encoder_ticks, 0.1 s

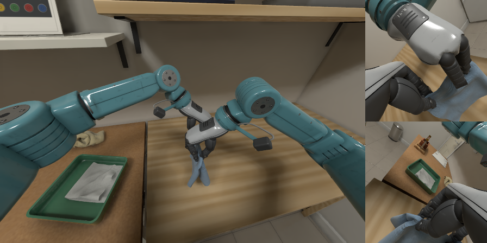R joints 76 46 -46 130 87 -82 3, 413 -111 190, 0 0 -100, 30 96 1, 0, tips 15 35 125, 22 49 125, 2 49 126. L joints 107 -1 -85 66 116 -68 -44, 490 -136 191, 0 0 -100, 30 95 0, 0, tips 14 -37 125, 20 -51 126, 4 -50 125. Torso joints 196. Base. Head -12 38. Camera 201 -20 501, 77 -16 -62, -21 -98 0
2912,2572,1522,3524,3042,1111,2082,0,15,35,125,22,49,125,2,49,126,3264,2032,1086,2794,3366,1270,1551,0,14,-37,125,20,-51,126,4,-50,125,196,0,0,2048,1912,2481

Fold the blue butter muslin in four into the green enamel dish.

2915,2569,1520,3524,3040,1110,2085,0,19,67,110,18,29,115,5,37,120,3264,2035,1086,2798,3366,1271,1551,0,19,-69,110,19,-30,116,5,-40,120,196,0,25,2048,1910,2481
